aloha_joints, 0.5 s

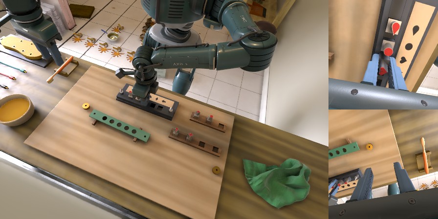R joints 109 26 -94 71 -75 99 -135, 543 -150 1085, 0 0 -100, 0 -100 0, 40. L joints 101 31 -110 106 95 -75 -11, 427 104 905, 0 1 -100, -99 -12 0, 18. Torso joints 372. Base. Camera 774 316 1486, -50 -19 -84, -46 88 8
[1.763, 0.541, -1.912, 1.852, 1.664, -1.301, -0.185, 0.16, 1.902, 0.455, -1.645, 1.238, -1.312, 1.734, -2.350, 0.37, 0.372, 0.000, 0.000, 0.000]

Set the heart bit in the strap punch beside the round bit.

[1.755, 0.540, -1.915, 1.850, 1.656, -1.295, -0.183, 0.29, 1.902, 0.456, -1.645, 1.239, -1.312, 1.734, -2.349, 0.37, 0.372, 0.000, 0.000, 0.000]
